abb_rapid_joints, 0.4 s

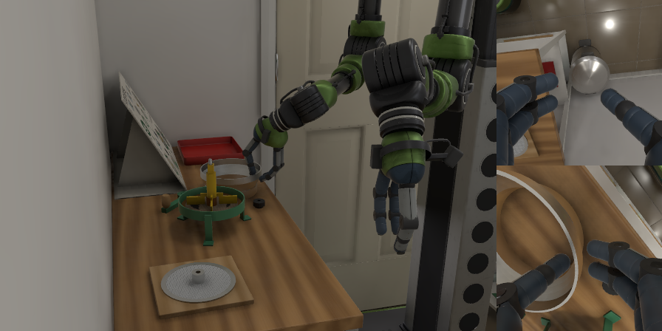R joints -45 -4 87 -57 -78 -89, 437 -50 66, 23 -16 -96, -78 56 -28, 16, tips 0 -17 145, 12 16 146, -12 15 146. L joints 47 9 101 -21 -75 -148, 387 610 208, 0 0 -100, 17 98 0, 39, tips 0 29 146, 12 -28 147, -12 -27 147. Torso joints 774. Base. Camera 737 1267 569, -19 -92 -34, -98 20 -1
T_ROB_R: MoveAbsJ [-44.7,-3.6,86.8,-57.2,-78.1,-89.0], vmax, fine, tool0;
T_ROB_R: g_MoveTo 15.6;
T_ROB_R: Set_thumb [0.0,-17.2,145.2];
T_ROB_R: Set_index [11.5,15.6,146.3];
T_ROB_R: Set_middle [-11.5,15.3,146.3];
T_ROB_L: MoveAbsJ [47.4,9.2,100.7,-20.8,-75.4,-148.3], vmax, fine, tool0;
T_ROB_L: g_MoveTo 39.4;
T_ROB_L: Set_thumb [0.0,29.0,145.6];
T_ROB_L: Set_index [11.5,-27.6,146.6];
T_ROB_L: Set_middle [-11.5,-27.4,146.7];
Set_torso [773.6];
Set_base [0.0,0.0,0.0];

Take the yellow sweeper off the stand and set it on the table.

T_ROB_R: MoveAbsJ [-43.5,-0.5,96.6,-53.2,-87.7,-97.8], vmax, fine, tool0;
T_ROB_R: g_MoveTo 21.6;
T_ROB_R: Set_thumb [0.0,-20.2,145.2];
T_ROB_R: Set_index [11.5,18.3,146.3];
T_ROB_R: Set_middle [-11.5,18.0,146.4];
T_ROB_L: MoveAbsJ [47.4,9.3,100.6,-20.8,-75.4,-148.3], vmax, fine, tool0;
T_ROB_L: g_MoveTo 40.0;
T_ROB_L: Set_thumb [0.0,29.3,145.9];
T_ROB_L: Set_index [11.5,-27.7,146.8];
T_ROB_L: Set_middle [-11.5,-27.7,146.8];
Set_base [0.0,0.2,0.0];
